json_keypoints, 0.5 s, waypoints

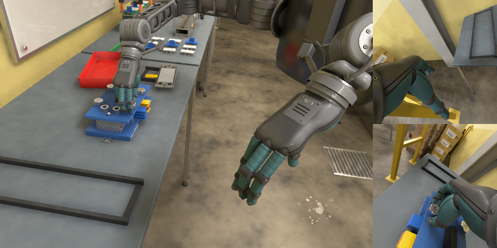R 514 -290 84, -1 0 -100, 70 72 0, 35, tips 14 23 124, 24 71 125, 7 74 125, -10 40 65. L 496 234 228, 0 0 -100, -100 0 0, 96, tips 15 12 123, 21 -106 124, 4 -106 125, -12 -107 122. Base. Camera 792 433 533, -46 -69 -56, -85 53 5
{"right": {"points": [515.1, -290.0, 204.2, 494.8, -309.6, 84.4, 533.3, -270.0, 84.1], "thumb": [13.7, 22.5, 124.5], "index": [23.9, 71.4, 125.4], "middle": [6.7, 74.0, 125.1], "ring": [-10.2, 40.1, 65.0]}, "left": {"points": [496.3, 234.5, 348.5, 438.2, 234.4, 228.5, 554.2, 234.4, 228.4], "thumb": [15.1, 12.0, 123.1], "index": [21.1, -105.7, 124.2], "middle": [4.0, -106.2, 125.3], "ring": [-12.5, -106.9, 121.5]}, "base": [0.0, 0.0, 0.000]}

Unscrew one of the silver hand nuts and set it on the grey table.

{"right": {"points": [515.4, -289.8, 203.3, 486.4, -289.5, 83.7, 540.4, -287.9, 82.9], "thumb": [15.7, 22.5, 124.5], "index": [24.0, 71.6, 125.4], "middle": [6.0, 71.1, 125.0], "ring": [-10.2, 40.2, 65.4]}, "left": {"points": [496.3, 234.9, 348.8, 438.2, 234.8, 228.9, 554.2, 234.8, 228.8]}, "base": [0.1, -0.1, -0.001]}
